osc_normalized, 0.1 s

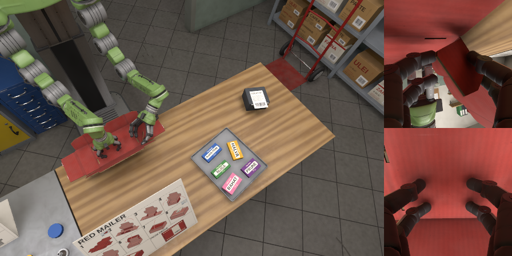R 629 -34 868, 3 0 -100, -3 100 0, 53, tips 19 -36 147, 18 32 146, -18 33 147, -18 -33 146. L 654 113 899, 37 -76 -54, 93 34 16, 37, tips 19 31 146, 18 -22 144, -18 -22 144, -18 54 145. Base. Camera 1222 31 2009, -37 28 -88, 53 84 4

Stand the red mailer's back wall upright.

[0.000, 0.000, 0.000, 0.000, 0.000, 0.000, 0.16, 0.000, 0.000, 0.000, 0.000, 0.000, 0.000, 0.000, 0.000, 0.000, 0.000, 0.000, 0.000, 0.003, 0.000, -0.039, 0.000, 0.000, 0.000, 0.35, 0.000, 0.000, 0.000, 0.000, 0.000, 0.000, 0.000, 0.000, 0.000, 0.000, 0.000, 0.000, 0.000, 0.000, 0.000]
